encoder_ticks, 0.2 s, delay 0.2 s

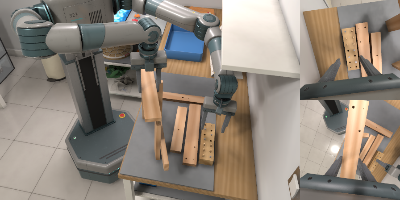R joints 109 8 -101 94 -71 81 -71, 557 61 1118, -1 0 -100, 45 89 0, 60. L joints 81 33 -91 66 -93 81 -11, 740 282 907, -2 -3 -100, -70 -72 3, 80. Torso joints 769. Base. Camera 1206 -343 1818, -60 38 -71, 54 84 -1
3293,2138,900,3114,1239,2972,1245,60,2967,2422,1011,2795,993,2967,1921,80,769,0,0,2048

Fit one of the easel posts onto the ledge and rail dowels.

3293,2138,900,3113,1241,2972,1244,49,2958,2419,1003,2799,972,2950,1929,80,769,0,0,2048
